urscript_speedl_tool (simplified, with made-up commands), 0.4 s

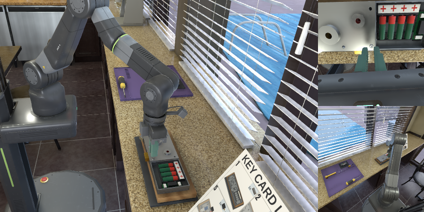R 10 585 696, 0 100 0, 28 0 -96, 11. Base. Camera 1544, 3 51 86, 100 -5 0

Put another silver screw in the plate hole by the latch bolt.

speedl(in_tool([0.012, -0.037, -0.003, -0.01, 0.01, -0.13]), a=5)
rq_move(208)
set_base([0.000, 0.000, 0.000])
